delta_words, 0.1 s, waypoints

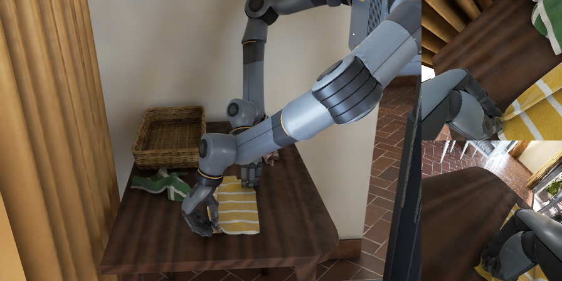R 102 631 1118, 0 100 -1, 12 -1 -99, 0, tips 16 35 123, 23 44 123, 6 47 125, -13 47 121. L -30 626 902, 37 93 1, 93 -37 2, 0, tips 16 -32 123, 23 -46 123, 6 -46 124, -13 -48 121. Base. Camera 648, -2 40 92, 100 4 0

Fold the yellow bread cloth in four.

R left 2 up 14 away 2 tipaway 0t502516494i499493497m500494497r500501500 L right 1 up 1 away 1t503481494i499510496m500504497r500500500 B500500500
